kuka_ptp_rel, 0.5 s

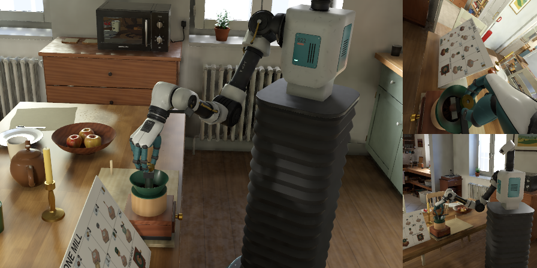R joints 26 9 94 8 -83 3, 563 -283 238, 0 1 -100, 100 -3 0, 25, tips 14 27 124, 24 68 125, 6 67 125, -10 40 62, -21 39 56. Torso joints 458. Base. Camera 1534 464 902, -79 -46 -41, -52 85 4

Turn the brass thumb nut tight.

PTP_REL {A1 7.62, A2 -12.04, A3 -18.36, A4 -41.18, A5 -8.71, A6 54.71}
GRIP(10.9)
SET_thumb({thumb_x -0.3, thumb_y 1.0, thumb_z 0.1})
SET_ring({ring_x 0.2, ring_y 0.3, ring_z -2.5})
SET_little({little_x -1.0, little_y 0.7, little_z -3.8})
